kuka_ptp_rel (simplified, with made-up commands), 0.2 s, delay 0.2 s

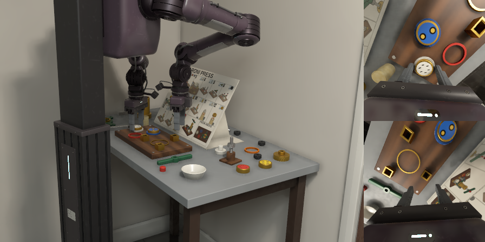R joints 72 20 -112 106 -67 -24 58, 313 -39 93, 0 0 -100, 89 45 0, 58. L joints 71 46 -124 113 -48 -30 76, 291 191 42, 1 1 -100, -96 -28 -1, 58. Torso joints 815. Base. Camera -944 -1235 630, 70 66 -29, 69 -72 2

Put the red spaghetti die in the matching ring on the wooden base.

R: PTP_REL {A1 2.12, A2 8.56, A3 -0.39, A4 5.90, A5 0.00, A6 0.04, A7 2.19}
R: GRIP(65.7)
L: PTP_REL {A1 3.79, A2 4.10, A3 1.68, A4 0.50, A5 -3.48, A6 4.24, A7 1.85}
